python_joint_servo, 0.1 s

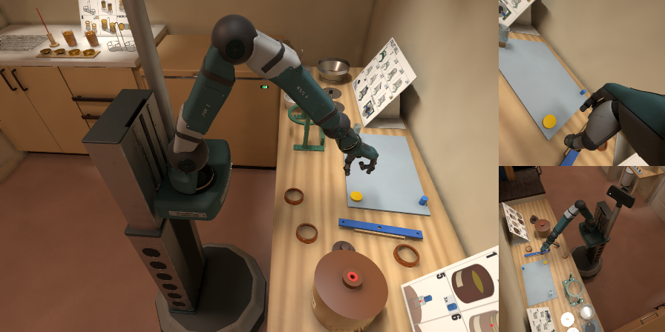R joints -10 20 119 4 -1, 576 103 176, 0 -1 -100, 98 18 0, 35, tips 15 12 124, 15 82 125, 6 43 74. Torso joints 661. Base. Camera 316 -597 872, -10 71 -70, 99 10 -4
arm.servo_j([-0.170, 0.356, 2.078, 0.061, -0.011])
arm.gripper.move(0.035)
arm.move_thumb(0.015, 0.012, 0.124)
arm.move_index(0.015, 0.082, 0.125)
arm.move_middle(0.006, 0.043, 0.074)
torso.move(0.661)
base.move(0.000, 0.000, 0.000)

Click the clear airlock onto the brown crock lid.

arm.servo_j([-0.273, 0.424, 1.997, 0.069, -0.001])
arm.gripper.move(0.034)
arm.move_thumb(0.015, 0.013, 0.124)
arm.move_index(0.015, 0.081, 0.125)
arm.move_middle(0.006, 0.044, 0.073)
